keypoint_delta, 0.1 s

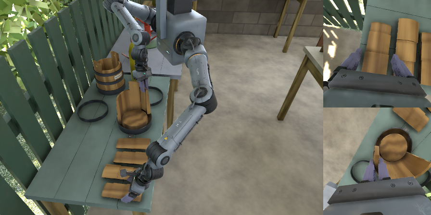R -102 757 1022, 8 99 -9, -78 0 -63, 14. L -156 931 507, -55 83 8, 14 0 99, 86. Base. Camera 970, 0 66 75, 100 1 0

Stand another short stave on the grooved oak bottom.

R500510499489500491510500507 L500514500500501499501501499 B500500500
